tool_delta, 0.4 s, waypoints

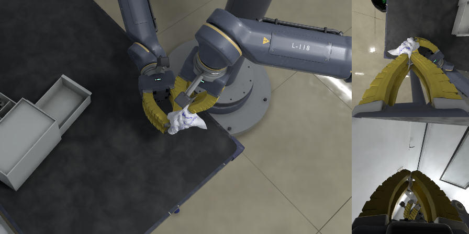R 112 996 473, 27 -10 -96, 96 0 27, 1. L 142 885 485, -11 99 -3, -88 -8 46, 0. Camera 1115, 11 89 45, 99 -12 0

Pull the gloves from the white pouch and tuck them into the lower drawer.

R507478454500500500499 L500500499500500500499
